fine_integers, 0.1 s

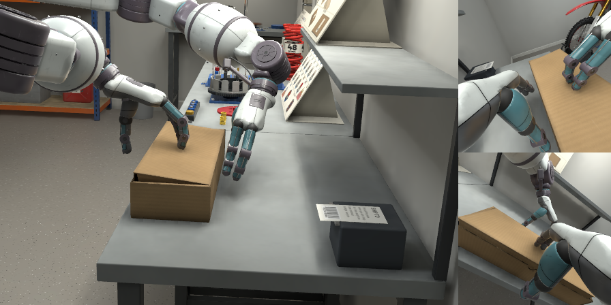R 631 1 833, 17 -1 -98, 98 -2 17, 107, tips 22 -5 153, 30 121 155, 6 124 154. L 809 7 800, -29 0 -96, -4 100 1, 119, tips 21 14 152, 30 -129 154, 6 -130 154. Base. Camera 848 -1324 1221, -3 96 -29, 100 5 4
63129,123,83278,21535,21005,1811,10719,2166,-520,15305,2979,12128,15471,556,12350,15412,80916,741,80006,546,-28461,-130,11900,2116,1372,15182,2995,-12863,15393,579,-13034,15407,0,0,0

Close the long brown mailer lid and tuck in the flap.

62970,151,81978,21615,21081,1705,10481,2153,-578,15382,2976,12078,15459,599,11904,15504,80924,744,80016,546,-28460,-130,11900,2157,1451,15133,2991,-13014,15369,584,-13036,15403,-7,-15,-4
